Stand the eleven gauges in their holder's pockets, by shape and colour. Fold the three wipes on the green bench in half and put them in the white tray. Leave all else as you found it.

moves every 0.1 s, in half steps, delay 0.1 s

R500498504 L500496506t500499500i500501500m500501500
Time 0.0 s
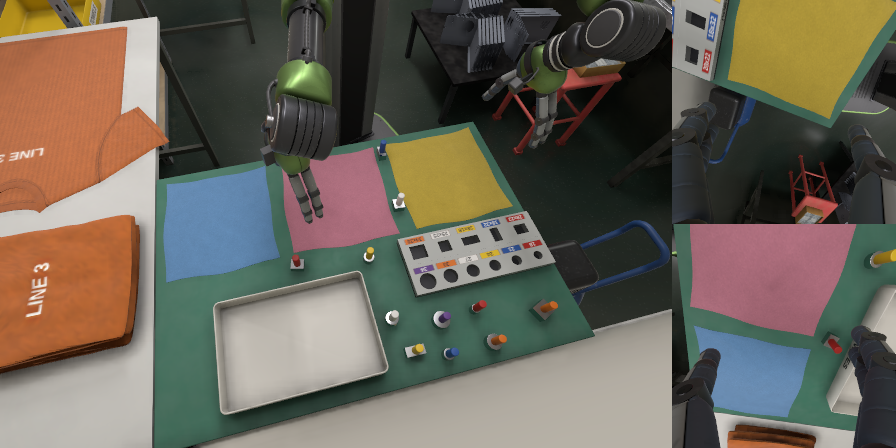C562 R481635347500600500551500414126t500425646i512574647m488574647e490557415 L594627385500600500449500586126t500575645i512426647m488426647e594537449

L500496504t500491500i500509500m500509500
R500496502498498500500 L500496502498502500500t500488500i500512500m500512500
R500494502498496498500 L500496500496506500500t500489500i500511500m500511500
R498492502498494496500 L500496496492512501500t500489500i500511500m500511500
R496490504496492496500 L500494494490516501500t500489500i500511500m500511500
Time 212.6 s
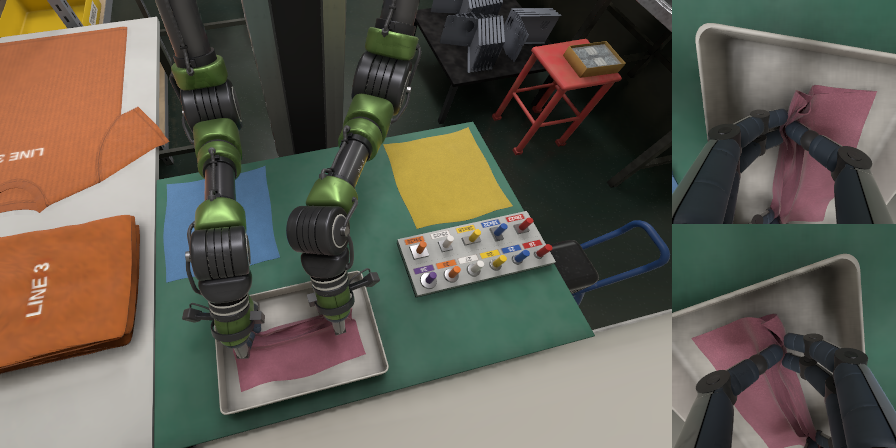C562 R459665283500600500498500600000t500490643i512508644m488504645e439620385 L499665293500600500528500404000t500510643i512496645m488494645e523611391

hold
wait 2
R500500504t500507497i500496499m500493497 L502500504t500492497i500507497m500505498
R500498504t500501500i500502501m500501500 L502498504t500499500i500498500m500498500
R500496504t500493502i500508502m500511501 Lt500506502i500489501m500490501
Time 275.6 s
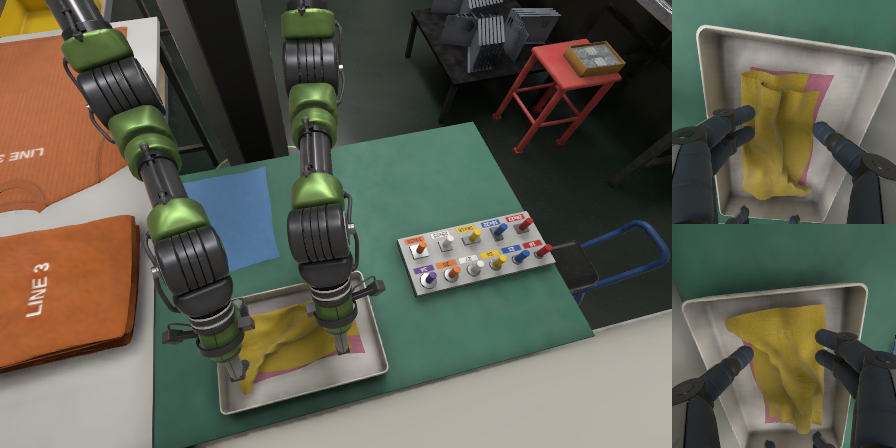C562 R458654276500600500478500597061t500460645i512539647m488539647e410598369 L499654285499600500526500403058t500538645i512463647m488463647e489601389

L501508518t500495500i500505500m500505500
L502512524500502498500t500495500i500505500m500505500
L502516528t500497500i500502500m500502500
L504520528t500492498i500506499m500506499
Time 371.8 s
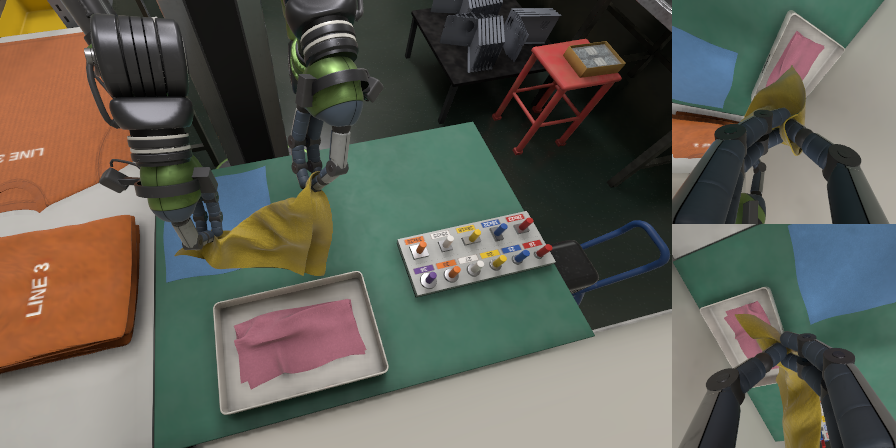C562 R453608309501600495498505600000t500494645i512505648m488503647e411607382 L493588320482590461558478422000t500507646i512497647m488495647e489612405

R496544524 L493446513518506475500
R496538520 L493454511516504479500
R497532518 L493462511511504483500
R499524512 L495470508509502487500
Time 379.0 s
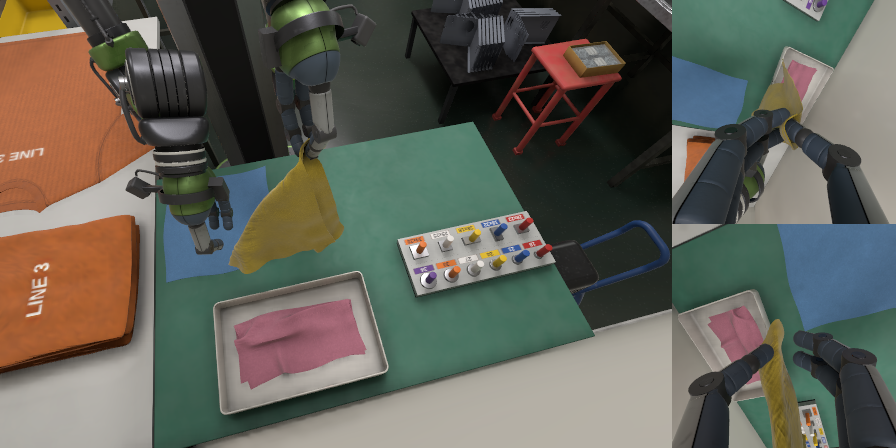C562 R453619313501600495498505600038t500471646i512527647m488526647e407612390 L492576323499597475550478416000t500507646i512498647m488495647e484603391

Rt500494499
Rt500499500
Rm500501500
hold
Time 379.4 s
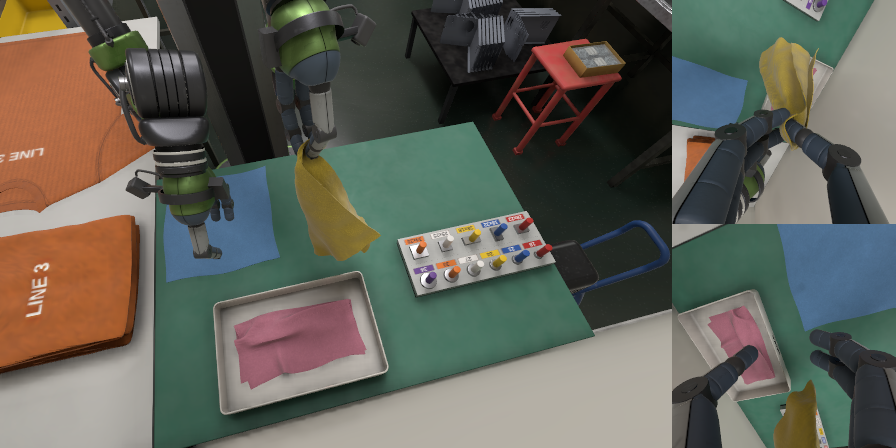C562 R453619313501600495498505600052t500465645i512534647m488534646e407612390 L492576323499597475550478416000t500507646i512498647m488495647e484603391

hold
hold
hold
hold
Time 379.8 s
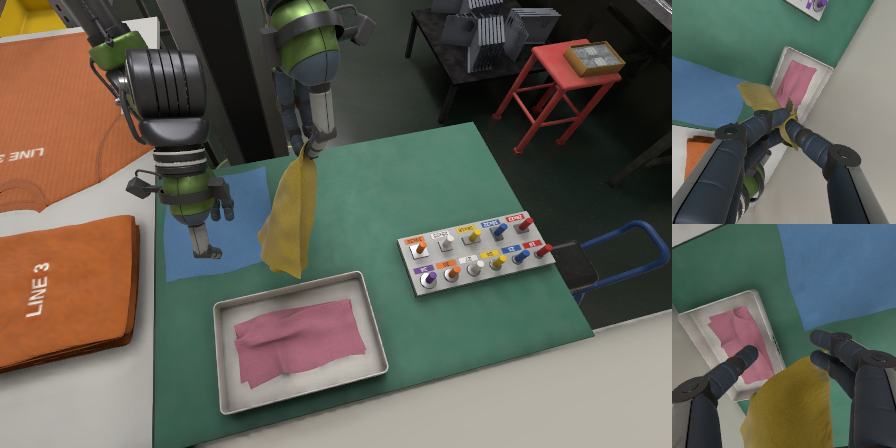C562 R453619313501600495498505600052t500465645i512534647m488534646e407612390 L492576323499597475550478416000t500507646i512498647m488495647e484603391

R498500502
R496500504
hold
R494498504
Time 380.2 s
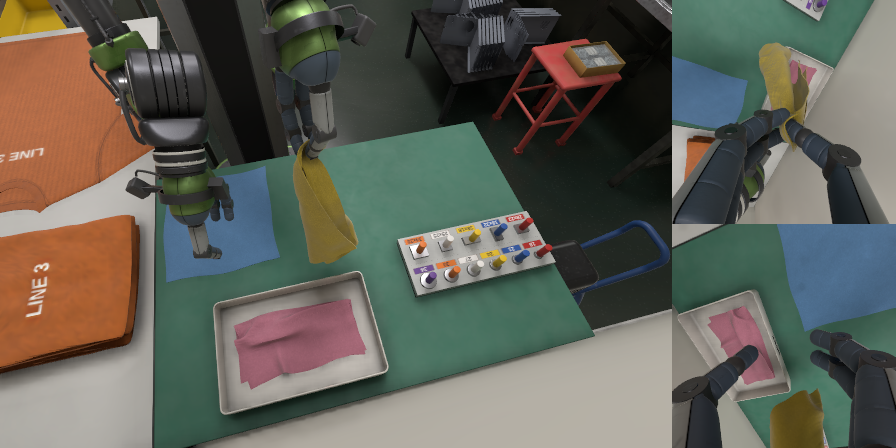C562 R452619314501600495498505600052t500465645i512534647m488534646e407612390 L492576323499597475550478416000t500507646i512498647m488495647e484603391

R494498506
R494500506
R493500508
R491502507
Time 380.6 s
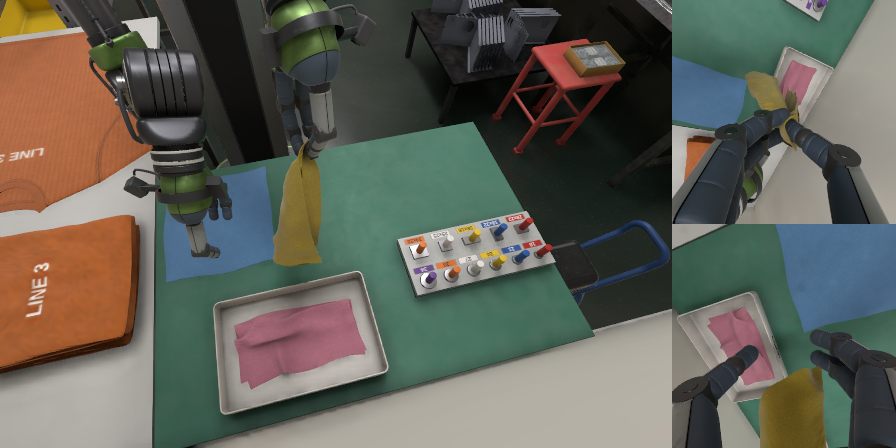C562 R452619314501600495498505600052t500465645i512534647m488534646e406613390 L492576323499597475550478416000t500507646i512498647m488495647e484603391

R491502509500502498500
R491502509499502490500
R493502509497504482500
R493504511496506474500
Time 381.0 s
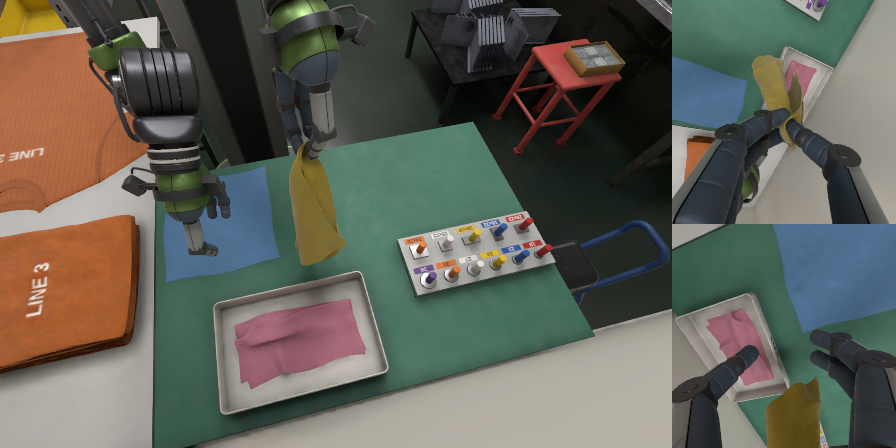C562 R450620315505600495499506600052t500465645i512534647m488534646e404614392 L492576323499597475550478416000t500507646i512498647m488495647e484603391

R495504512497506468500
R495504512497506464500
R497506512497506462500
R499506512495506461500
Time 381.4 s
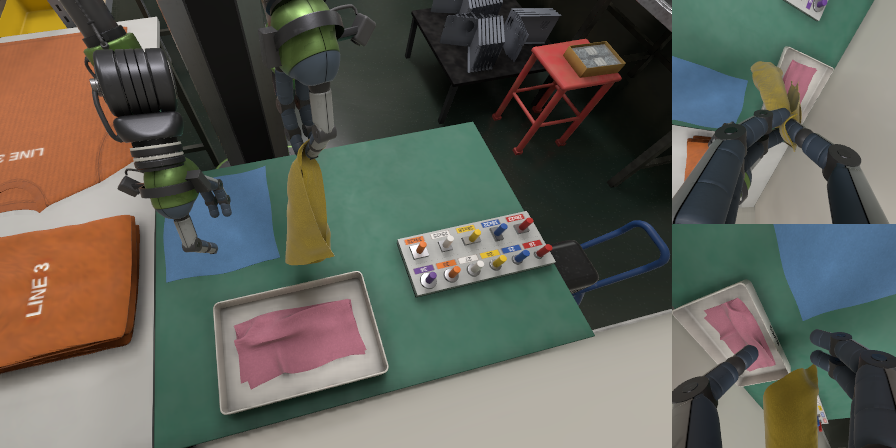C562 R450620316520598493503507600052t500465645i512534647m488534646e400617395 L492576323499597475550478416000t500507646i512498647m488495647e484603391

R499506512495508461500
R499506512495508461500
R499506510497508462500 L500498504
R501506510495506461500
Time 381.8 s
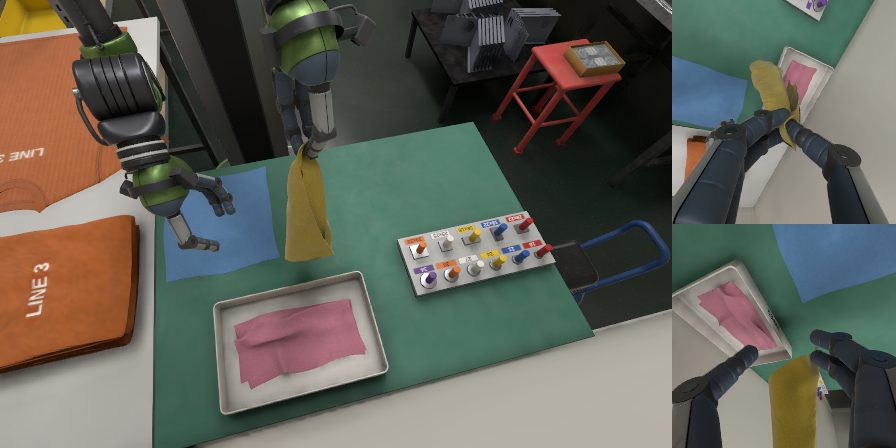C562 R451621318539591489509508599052t500465645i512534647m488534646e393620401 L492576323499597475550478416000t500507646i512498647m488495647e484603391

R501506510495506461500
R501506510495506461500
R501506510495508461500
R501508510495508461500
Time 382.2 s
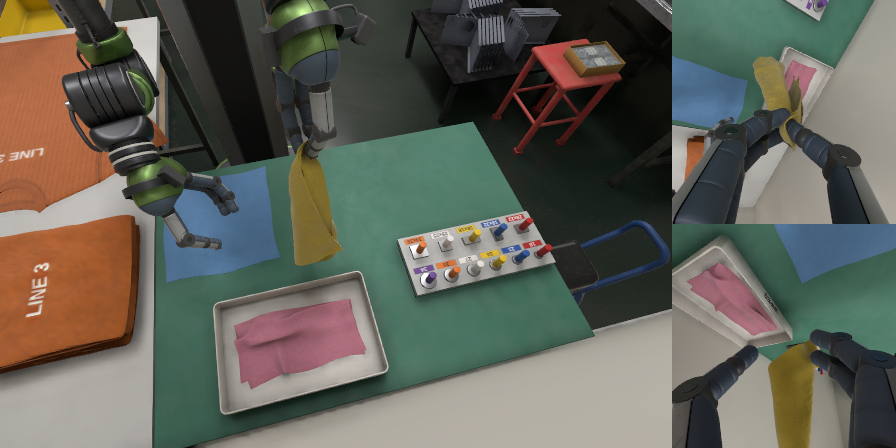C562 R452622319559580485514508599052t500465645i512534647m488534646e386623411 L492576323499597475550478416000t500507646i512498647m488495647e484603391

R503508512495508461500
R503508512497506462500
R503508510497506462500
R501508510495508461500
